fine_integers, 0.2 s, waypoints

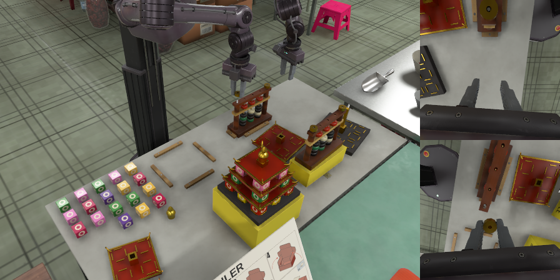R 463 -144 1034, 1 -1 -100, 100 2 1, 23. L 550 135 988, 0 0 -100, -90 44 0, 38. Base. Camera 933 -1152 1812, -37 64 -67, 86 50 0
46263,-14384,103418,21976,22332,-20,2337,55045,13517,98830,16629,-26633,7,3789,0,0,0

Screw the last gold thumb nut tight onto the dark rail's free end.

45504,-12445,103558,21940,22491,3,139,55087,13566,98808,16628,-26632,12,3789,4,-5,0
